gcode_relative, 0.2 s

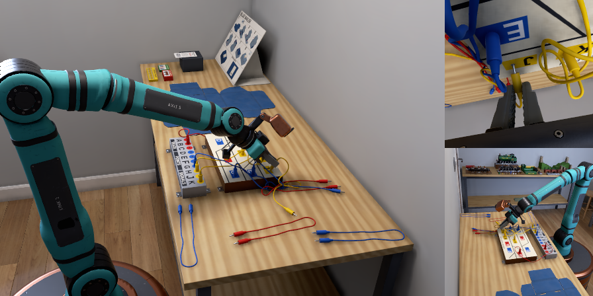R 668 -14 877, 69 -15 -71, 21 98 0, 11. Camera 20 -981 1604, 37 78 -51, 90 -43 1

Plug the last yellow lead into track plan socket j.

G91 G1 X-4.8 Y0.6 Z0.3 A0.0 B0.0 C0.0 S0.1
